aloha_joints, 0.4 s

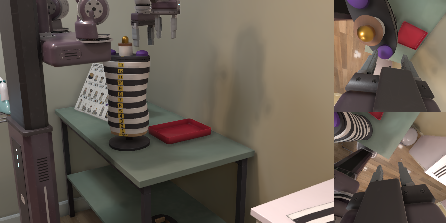R joints 23 -18 39 113 0 46 -61, 299 -291 1226, 1 0 -100, 61 -79 0, 45. L joints -42 20 17 102 0 41 138, 344 -66 1175, 0 0 -100, 99 12 0, 67. Torso joints 901. Base. Camera -551 -1479 1366, 56 78 -28, 81 -59 -1
[-0.728, 0.350, 0.292, 1.784, 0.004, 0.718, 2.413, 0.72, 0.399, -0.322, 0.682, 1.970, 0.001, 0.806, -1.061, 0.48, 0.901, 0.000, 0.000, 0.000]

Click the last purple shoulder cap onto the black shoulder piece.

[-0.477, 0.341, 0.255, 1.740, -0.001, 0.809, 2.167, 0.71, 0.399, -0.324, 0.682, 1.972, 0.001, 0.806, -1.061, 0.48, 0.901, 0.000, 0.000, 0.000]
